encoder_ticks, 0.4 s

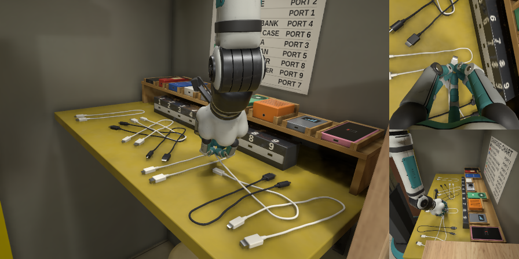R joints 47 70 105 -104 -40 119, 443 -181 57, 39 49 -78, 54 -81 -24, 9, tips 0 -12 148, 11 -4 147, 7 10 147, -7 11 147, -11 -4 147. Torso joints 964. Base. Camera 28 -582 300, 62 71 -34, 77 -64 5
2581,2847,3245,865,1597,3405,9,0,-12,148,11,-4,147,7,10,147,-7,11,147,-11,-4,147,964,0,0,2048

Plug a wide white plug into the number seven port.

2538,2832,3328,1172,1607,3314,0,0,-10,146,10,-4,146,6,8,146,-6,8,146,-8,-3,145,964,0,0,2048
